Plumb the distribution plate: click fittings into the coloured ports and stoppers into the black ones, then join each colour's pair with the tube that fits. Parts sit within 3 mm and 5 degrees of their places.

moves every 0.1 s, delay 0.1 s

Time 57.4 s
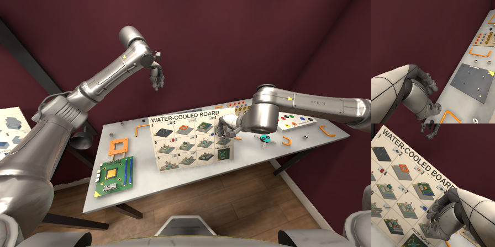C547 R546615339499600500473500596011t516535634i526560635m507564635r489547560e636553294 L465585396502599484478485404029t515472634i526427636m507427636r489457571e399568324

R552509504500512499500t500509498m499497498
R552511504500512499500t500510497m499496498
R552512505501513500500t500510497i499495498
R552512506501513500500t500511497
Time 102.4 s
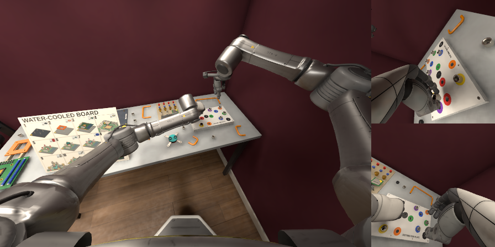C547 R545597397514599494507505600029t515528634i525574635m507573635r489544571e607544321 L517644404479591536413500450011t516464634i526436635m506437635r489454560e436600320

Lt497488496
L499499499500500499500t497488496
L498504499499500496500t497488497
L497508499499500494500t497488497
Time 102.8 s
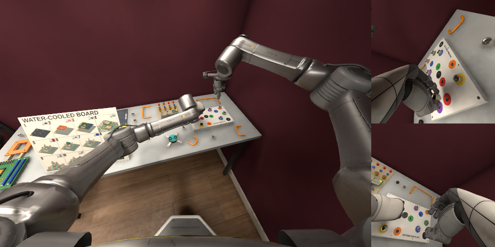C547 R545597397514599494507505600029t515528634i525574635m507573635r489544571e606544321 L516645405480591536413501450012t516464634i526436635m506437635r489454560e436600320

L497510499499500496500t497488496
L499509499t497488496
L500508498t497488496
L499505498t497488496
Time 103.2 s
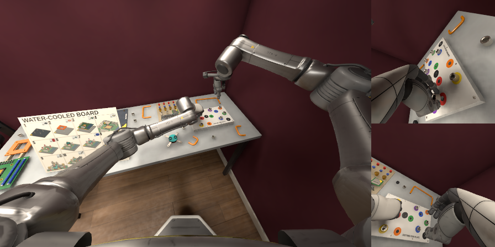C547 R545597397514599494507505600029t515528634i525574635m507573635r489544571e607545321 L516650404484592535414504450012t516464634i526436635m506437635r489454560e436603318

L499504499t497488496
L499503499t497488496
L499502499t497488497i498508497e501497502
L499501499t497488497
